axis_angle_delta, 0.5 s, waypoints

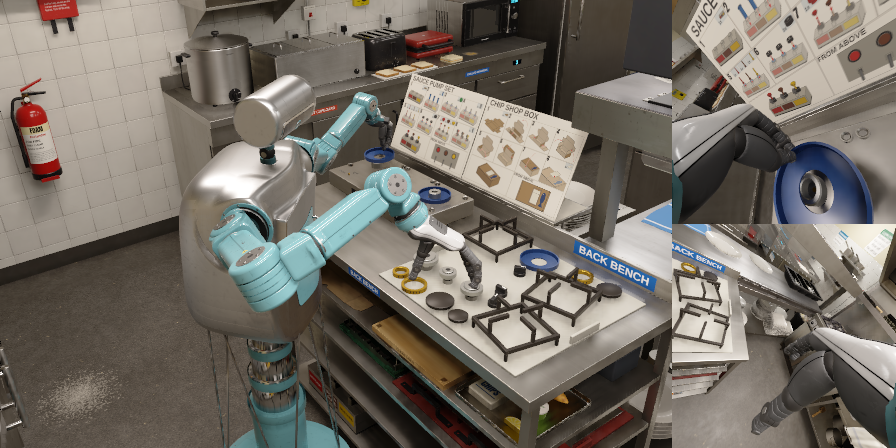R 491 -282 319, 0 0 -100, 100 0 0, 96, tips 15 -12 123, 21 106 124, 4 106 125. L 204 849 138, 1 1 -100, -33 -94 -1, 0, tips 16 -43 124, 21 -53 125, 5 -51 125. Base. Camera 546 -1344 1006, -21 86 -47, 98 21 -5

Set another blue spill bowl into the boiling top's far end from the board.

right position: 0.0 0.0 0.0
left position: -1.2 2.0 -1.4; rotation: -0.05 0.15 0.99 4.2; thumb: 0.6 -4.1 -2.7; index: -0.2 2.7 -1.6; middle: 0.0 1.6 -1.0
base: 0.0 0.0 0.0
